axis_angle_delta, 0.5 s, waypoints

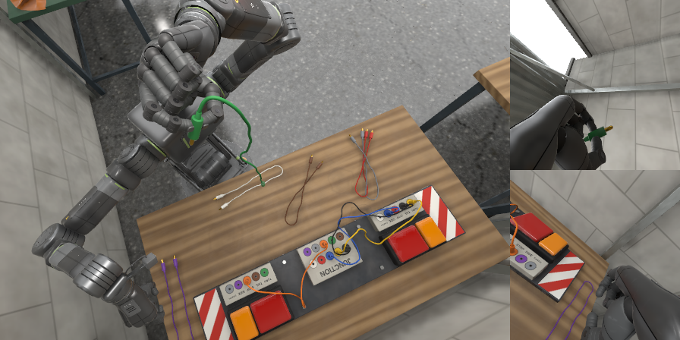R 422 -468 1042, 0 0 -100, 92 -38 0, 15, tips 17 26 107, 17 68 108, 6 43 74, -10 40 66, -22 39 59. L 418 -109 1542, 93 -35 -14, 21 79 -58, 2, tips 18 -34 106, 18 -56 108, 7 -46 61, -10 -44 55, -23 -43 50. Base. Camera 557 -159 1781, -23 21 -95, 76 65 -4

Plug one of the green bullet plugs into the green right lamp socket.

right position: 0.0 -0.1 0.0; rotation: -0.31 -0.92 -0.24 0.1; gripper: 1.5; thumb: 0.0 -0.1 0.0; index: 0.0 0.0 0.0; middle: 0.0 0.0 0.0; ring: 0.0 0.0 0.0; little: 0.0 0.0 -0.1
left position: 0.0 -0.2 0.0; rotation: 0.48 0.86 0.19 0.4; gripper: 0.0; thumb: 0.1 -1.3 -0.7; index: 0.3 1.3 -0.9; middle: 0.0 0.0 0.0; ring: 0.0 0.0 0.0; little: 0.1 0.1 0.1
base: 0.0 0.0 0.0
